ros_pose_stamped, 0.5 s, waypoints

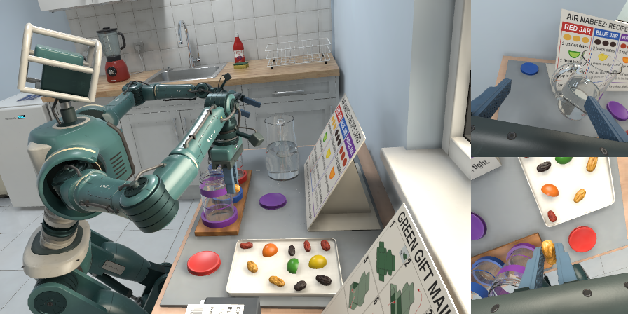R 411 -274 190, 0 -1 -100, -50 -87 1, 18. L 619 253 216, 74 -56 -36, -60 -80 0, 110. Base. Camera 265 -1125 637, 17 90 -39, 96 -24 -12
right_pose: {position: {x: 0.4114, y: -0.2742, z: 0.1902}, orientation: {x: 0.966, y: -0.259, z: 0.001, w: 0.003}}
right_gripper: {position: 0.0181}
left_pose: {position: {x: 0.6192, y: 0.2529, z: 0.2164}, orientation: {x: 0.782, y: -0.261, z: 0.537, w: 0.180}}
left_gripper: {position: 0.1097}
base: {forward: 0.0000, left: 0.0000, turn_left: 0.000}

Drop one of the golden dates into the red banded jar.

right_pose: {position: {x: 0.4451, y: -0.0844, z: 0.2110}, orientation: {x: 0.973, y: -0.232, z: 0.000, w: -0.002}}
right_gripper: {position: 0.0156}
left_pose: {position: {x: 0.6192, y: 0.2529, z: 0.2164}, orientation: {x: 0.782, y: -0.261, z: 0.537, w: 0.181}}
base: {forward: -0.0002, left: 0.0000, turn_left: 0.000}
